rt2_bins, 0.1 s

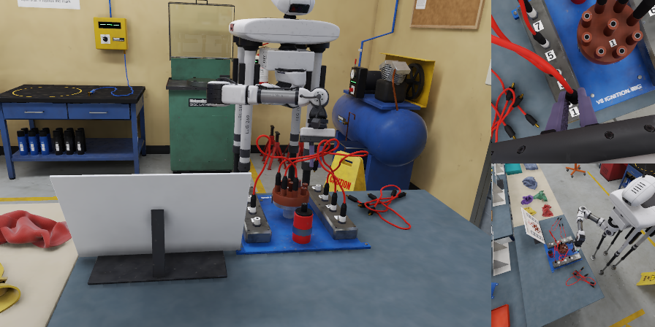R 651 8 164, 30 -5 -95, -17 -99 0, 16. Base. Camera 1870 -416 605, -93 14 -33, 14 99 4

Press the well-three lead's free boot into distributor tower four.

0 142 114 138 127 122 138 254 128 128 128
